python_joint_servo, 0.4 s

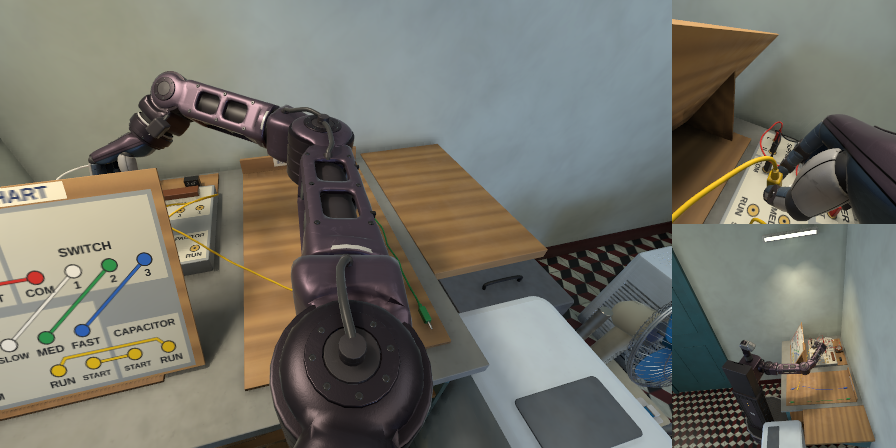R joints 91 79 -82 69 130 -65 -28, 500 -425 168, 5 44 -90, 94 28 19, 1, tips 13 30 104, 13 49 105, 6 38 53, -9 36 47, -18 35 43. Torso joints 576. Base. Head -80 42. Camera 65 -86 484, 13 -73 -67, -98 -17 0
arm.servo_j([1.582, 1.385, -1.439, 1.196, 2.277, -1.143, -0.497])
arm.gripper.move(0.001)
arm.move_thumb(0.013, 0.030, 0.104)
arm.move_index(0.013, 0.049, 0.105)
arm.move_middle(0.006, 0.038, 0.053)
arm.move_ring(-0.009, 0.036, 0.047)
arm.move_little(-0.018, 0.035, 0.043)
torso.move(0.576)
base.move(0.000, 0.000, 0.000)
head.move(-1.396, 0.734)

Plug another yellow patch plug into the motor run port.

arm.servo_j([1.483, 1.134, -1.492, 0.871, 2.332, -1.195, -0.488])
arm.gripper.move(0.000)
arm.move_thumb(0.015, 0.043, 0.099)
arm.move_index(0.015, 0.037, 0.100)
arm.move_middle(0.006, 0.038, 0.052)
